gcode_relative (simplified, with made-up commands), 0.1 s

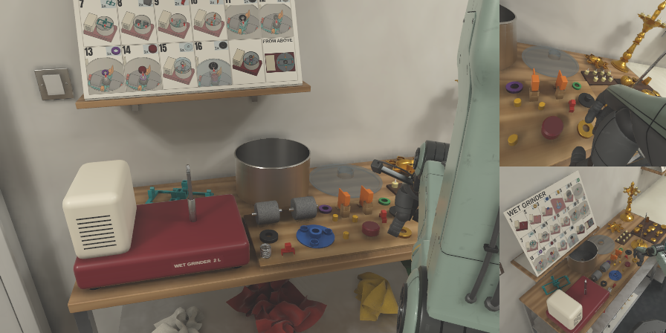R 182 -413 56, 21 2 -98, -4 -100 -3, 29, tips 22 23 129, 22 90 130, 8 53 90, -13 48 80. Base. Camera 115 381 562, 45 -78 -43, -87 -49 -3

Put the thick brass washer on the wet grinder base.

G91 G1 X-8.4 Y-7.1 Z-4.4 A-0.9 B-0.5 C-1.5 S29.6
